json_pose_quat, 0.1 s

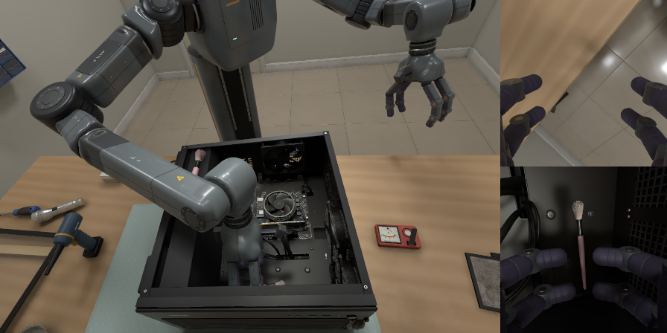R 637 -430 79, 27 -20 -94, 75 -57 33, 26, tips 22 -26 156, 22 19 156, -22 19 156, -22 -19 156. L 605 242 139, 29 -8 -95, -95 12 -30, 107, tips 22 66 176, 22 -60 176, -22 -60 176, -22 60 176. Camera 836 -461 681, -59 29 -75, 59 79 -16
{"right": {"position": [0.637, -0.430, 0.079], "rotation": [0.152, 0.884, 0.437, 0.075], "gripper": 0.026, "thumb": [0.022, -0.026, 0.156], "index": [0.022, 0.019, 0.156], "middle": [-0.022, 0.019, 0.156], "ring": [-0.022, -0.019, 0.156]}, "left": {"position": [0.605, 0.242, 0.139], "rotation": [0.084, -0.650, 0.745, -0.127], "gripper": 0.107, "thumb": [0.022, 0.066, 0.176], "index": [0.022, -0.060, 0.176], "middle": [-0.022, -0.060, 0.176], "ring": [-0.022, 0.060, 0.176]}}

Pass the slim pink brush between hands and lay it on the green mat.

{"right": {"position": [0.642, -0.433, 0.067], "gripper": 0.021, "thumb": [0.022, -0.022, 0.156], "index": [0.022, 0.018, 0.156], "middle": [-0.022, 0.018, 0.156], "ring": [-0.022, -0.018, 0.156]}, "left": {"gripper": 0.090, "thumb": [0.022, 0.058, 0.176], "index": [0.022, -0.048, 0.176], "middle": [-0.022, -0.048, 0.176], "ring": [-0.022, 0.048, 0.176]}}
